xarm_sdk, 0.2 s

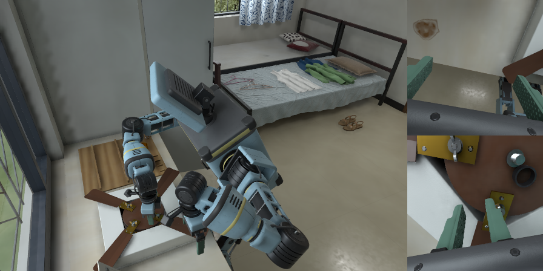R 412 125 111, 0 -1 -100, -37 -93 1, 28. L 334 400 306, 0 0 -100, 0 -100 0, 110. Base. Camera 530 932 1089, -33 -75 -58, -92 40 0
right.set_servo_cartesian([412.4, 125.4, 111.0, 179.5, -0.1, -21.8])
right.set_gripper_position(217)
left.set_servo_cartesian([333.5, 399.6, 305.5, 179.8, 0.3, 0.0])
left.set_gripper_position(850)
base.move(0.0, 0.0, 0.0)

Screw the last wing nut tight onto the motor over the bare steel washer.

right.set_servo_cartesian([398.2, 115.0, 117.6, 179.5, -0.2, -21.8])
right.set_gripper_position(122)
left.set_servo_cartesian([333.5, 399.6, 305.4, 179.8, 0.3, 0.0])
base.move(-0.1, 0.0, 0.0)
